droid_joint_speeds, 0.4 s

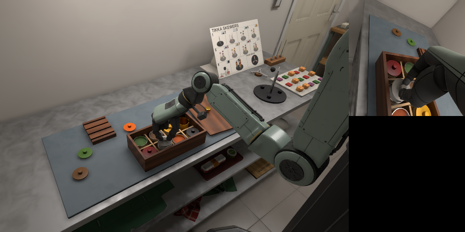R joints 29 -7 114 27 -81 -47, 473 -96 101, 0 0 -100, 94 34 0, 1, tips 20 42 148, 21 70 150, 8 54 76, -14 52 68. Torso joints 825. Base. Camera 255 468 704, 24 -73 -64, -94 -35 5

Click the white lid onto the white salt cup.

[0.00, -0.01, -0.12, 0.01, 0.12, -0.06, 1.00, 0.000, 0.000, 0.000, 0.000, 0.000, 0.000, 0.000, 0.000, 0.000, 0.000, 0.000, 0.000, 0.000, 0.000, 0.000, 0.000]
